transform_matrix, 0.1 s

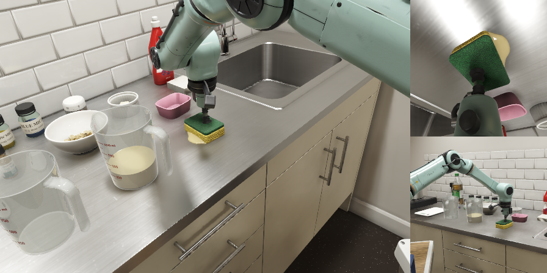R 639 -645 25, 0 0 -100, 91 41 0, 40. Camera 606 54 443, 5 -83 -55, -100 -1 -7
matrix: -0.407 0.913 0.000 0.639 0.913 0.407 0.004 -0.645 0.004 0.002 -1.000 0.025; gripper: 0.040

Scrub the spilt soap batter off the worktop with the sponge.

matrix: -0.411 0.912 0.001 0.626 0.912 0.411 0.004 -0.622 0.003 0.002 -1.000 0.024
